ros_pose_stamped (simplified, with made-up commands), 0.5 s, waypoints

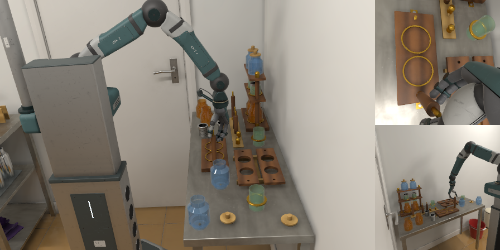R 107 -476 160, -42 42 -80, 56 -57 -60, 35, tips 15 22 125, 24 72 126, 7 72 125. Base. Camera -1188 -505 847, 90 9 -43, 6 -99 -9
pose: {position: {x: 0.1071, y: -0.4759, z: 0.1604}, orientation: {x: -0.877, y: -0.362, z: 0.122, w: 0.291}}
gripper: {position: 0.0349}
thumb: {thumb_x: 0.0149, thumb_y: 0.0218, thumb_z: 0.1246}
index: {index_x: 0.0237, index_y: 0.0718, index_z: 0.1256}
middle: {middle_x: 0.0066, middle_y: 0.0716, middle_z: 0.1250}
base: {forward: 0.0000, left: 0.0000, turn_left: 0.000}

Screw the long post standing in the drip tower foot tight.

pose: {position: {x: 0.1072, y: -0.4765, z: 0.1582}, orientation: {x: -0.877, y: -0.363, z: 0.122, w: 0.292}}
gripper: {position: 0.0241}
thumb: {thumb_x: 0.0149, thumb_y: 0.0251, thumb_z: 0.1237}
index: {index_x: 0.0239, index_y: 0.0676, index_z: 0.1249}
middle: {middle_x: 0.0066, middle_y: 0.0648, middle_z: 0.1250}
base: {forward: -0.0002, left: 0.0000, turn_left: 0.001}
